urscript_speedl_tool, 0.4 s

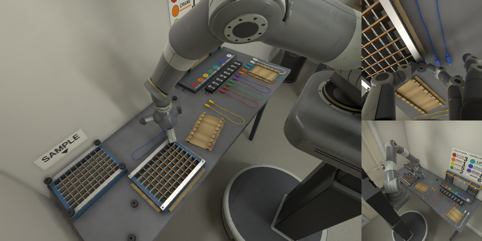R -101 689 494, 0 100 0, -32 0 95, 21, tips 0 -24 176, 30 99 175, 0 20 178, -30 95 177. Base. Camera 1556, -6 77 64, 100 7 0

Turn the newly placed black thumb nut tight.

speedl(in_tool([-0.003, 0.000, -0.001, 0.00, 0.00, 1.99]), a=5)
rq_move(245)
set_thumb([0.000, 0.000, 0.000])
set_index([0.000, -0.003, 0.000])
set_middle([0.000, 0.002, 0.003])
set_ring([0.000, 0.000, 0.000])
set_base([0.000, 0.000, 0.000])
